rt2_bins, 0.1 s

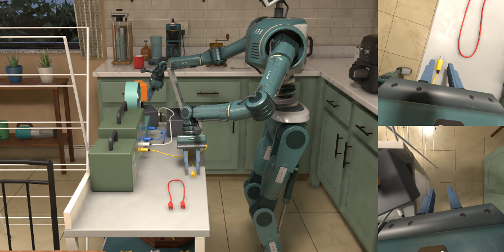R 638 -392 910, 41 -10 -91, 17 -97 18, 30. L 404 385 836, -3 42 -91, 100 6 0, 32. Base. Camera 417 1870 1494, 0 -95 -31, -100 0 0

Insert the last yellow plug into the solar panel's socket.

0 128 128 128 128 128 128 184 128 128 128 128 128 128 182 128 128 128
